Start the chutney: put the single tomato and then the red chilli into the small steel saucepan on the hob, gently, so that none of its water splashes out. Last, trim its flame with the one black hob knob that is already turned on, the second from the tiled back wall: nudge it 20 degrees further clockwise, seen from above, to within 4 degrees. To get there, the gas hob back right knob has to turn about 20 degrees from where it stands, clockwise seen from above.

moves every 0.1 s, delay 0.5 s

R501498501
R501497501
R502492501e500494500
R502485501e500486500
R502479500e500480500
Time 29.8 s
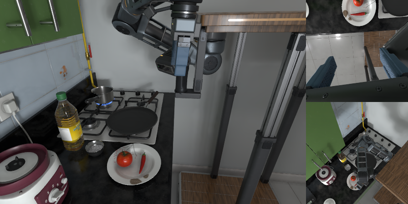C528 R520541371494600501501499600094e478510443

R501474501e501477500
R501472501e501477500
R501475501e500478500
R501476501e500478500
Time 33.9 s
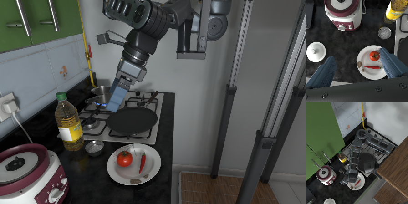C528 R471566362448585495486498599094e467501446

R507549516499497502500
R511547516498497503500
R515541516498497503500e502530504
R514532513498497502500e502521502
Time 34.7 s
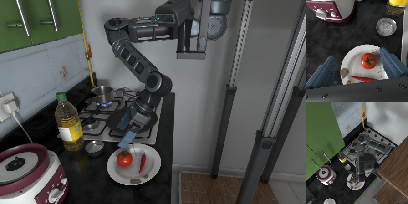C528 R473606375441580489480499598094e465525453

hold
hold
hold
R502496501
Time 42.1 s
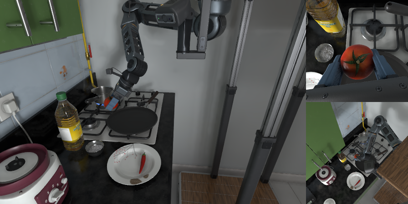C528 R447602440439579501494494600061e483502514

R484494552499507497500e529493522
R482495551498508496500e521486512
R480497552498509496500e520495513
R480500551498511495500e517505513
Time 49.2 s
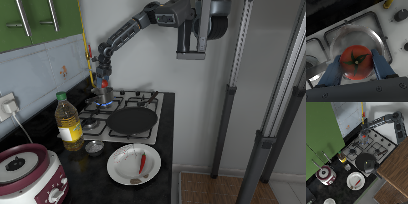C528 R420610512478597508534500594061e505505538

R500512500
R500512500
R500512499
R501511499500500501512
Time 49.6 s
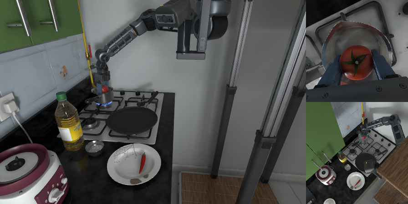C528 R419621512486599505534500594061e500516535

R501506500
hold
hold
hold
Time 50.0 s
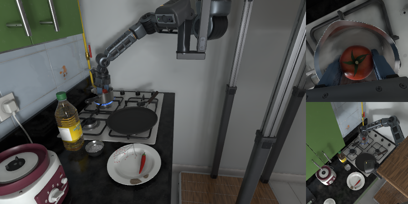C528 R419627512486599505534500594061e499520534

hold
hold
hold
R501496499
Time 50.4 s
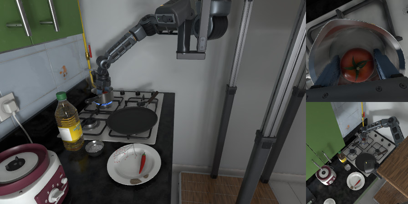C528 R419629512485599505534500594073e499521534

R502485499
R503472499
R504461498
R505455494500498501500e507467504
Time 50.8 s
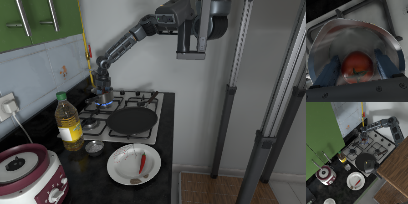C528 R419629512485599505534500594073e499521534

R506456483499495505500
R507459472498491510500
R509464463498488513500
R511469458498486513500
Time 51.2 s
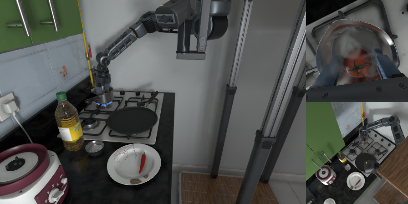C528 R419622512485599505534500594073e500517535

R514476454497484512500
R516481452497483511500
R519487450498483509500
R520492450499483508497
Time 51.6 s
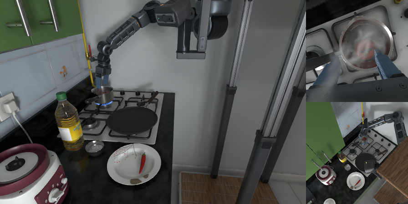C528 R421604504475597502525504597073e504503537

R523498449499482507500e496507499
R525502448498481506500e494513499
R526506448498480505500e492518499
R527508449499480505497e488521495
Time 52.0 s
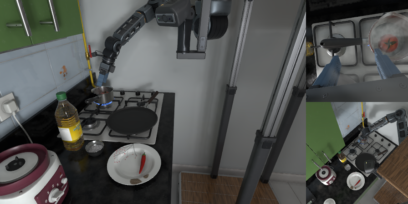C528 R427595484460591492501510600073e510496540

R528511450499481505500e486523493
R529513450499481505497e484525491
R530514450499481504500
R531515450499480504497
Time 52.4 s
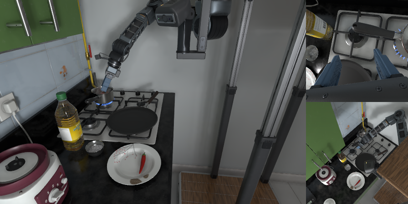C528 R436595463455587479474510596070e509499539

R531515452499481504500e481528485
R533515452499480504497
R533513454499481504500e484533482
R535513453499481505497e487540483
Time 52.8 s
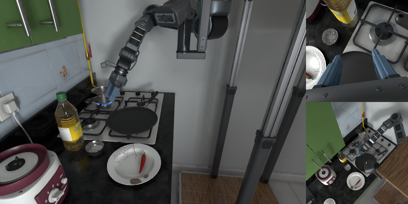C528 R448601442457583465447508585064e503509537

R535513455499481504500e489542481
R535513456500480504497e487537476
R535515458501480503500e487535474
R536518461501481502497e487531471
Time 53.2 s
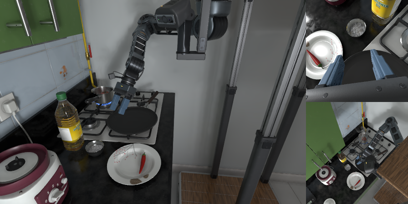C528 R462608419465580452423505564058e494524529

R534522464501481501500e484522468
R531523468501482500497e481512465
R524520476501487499500
R517514484501491499500e493510482
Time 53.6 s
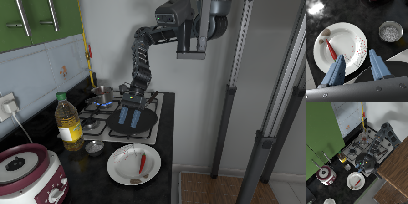C528 R475614403474579444410500543052e490537522

R509506493
R504501498500498500500
hold
R500498501500500500497
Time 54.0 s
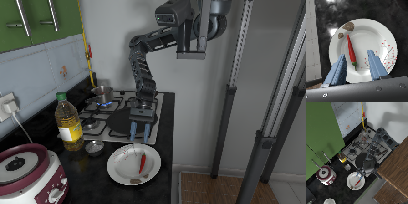C528 R489625387490580440401499516046e482548506

R500498500500500500497
hold
hold
hold
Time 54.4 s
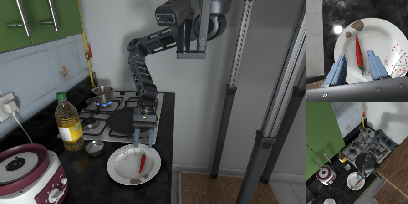C528 R491627385493580440401499511046e482550504

hold
hold
hold
hold
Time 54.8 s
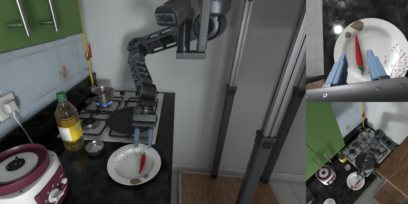C528 R491627385493580440401499511043e481550504

hold
hold
hold
hold
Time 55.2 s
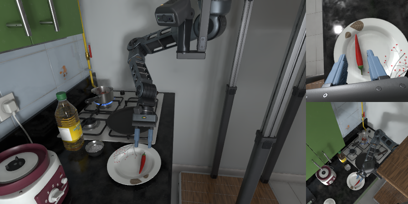C528 R491627385493580440401499511043e481550504

hold
hold
hold
hold
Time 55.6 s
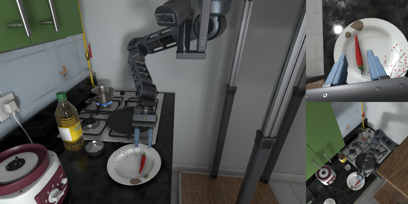C528 R491627385493580440401499511043e481550504

hold
hold
hold
hold
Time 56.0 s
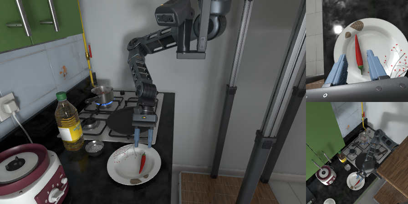C528 R491627385493580440401499511043e481550504

hold
hold
hold
hold
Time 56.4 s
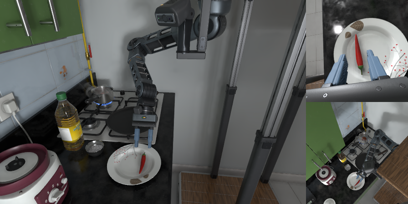C528 R491627385493580440401499511043e481550504

hold
hold
hold
hold
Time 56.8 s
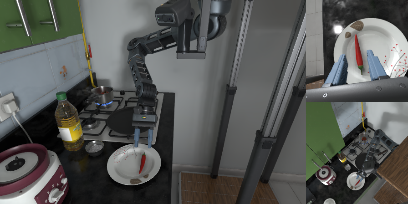C528 R491627385493580440401499511043e481550504

hold
hold
hold
hold
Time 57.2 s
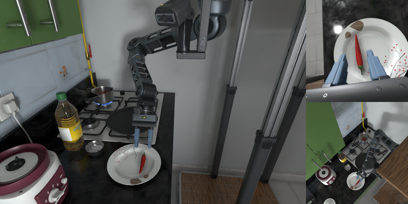C528 R491627385493580440401499511043e481550504

hold
hold
hold
hold
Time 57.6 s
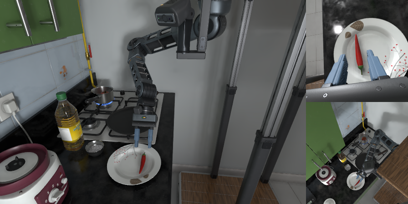C528 R491627385493580440401499511043e481550504

hold
hold
hold
hold
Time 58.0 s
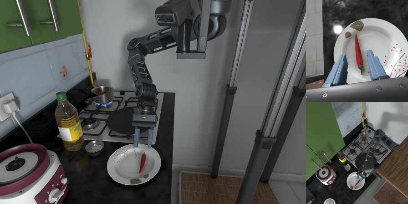C528 R491627385493580440401499511043e481550504

hold
hold
R501500500500501500497
R501508499500501500497
